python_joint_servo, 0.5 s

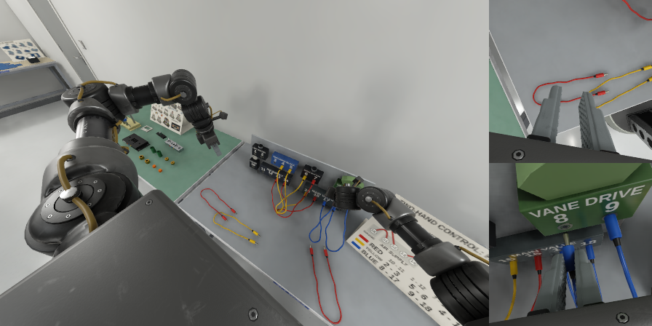R joints 62 6 -78 66 -45 -53 114, 685 -21 176, 61 5 -79, 8 -100 0, 11. L joints 90 77 -85 115 -80 0 99, 448 472 342, 22 -12 -97, -48 -88 0, 20. Torso joints 914. Base. Head 39 46. Camera 113 51 809, 54 44 -72, 63 -78 0
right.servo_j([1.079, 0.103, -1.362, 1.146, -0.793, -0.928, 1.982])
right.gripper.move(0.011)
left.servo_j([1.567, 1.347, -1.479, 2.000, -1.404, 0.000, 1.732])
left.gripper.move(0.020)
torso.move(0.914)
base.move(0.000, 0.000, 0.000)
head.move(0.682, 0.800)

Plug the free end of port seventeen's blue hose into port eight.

right.servo_j([1.093, 0.083, -1.369, 1.073, -0.757, -0.885, 1.937])
right.gripper.move(0.000)
head.move(0.680, 0.800)
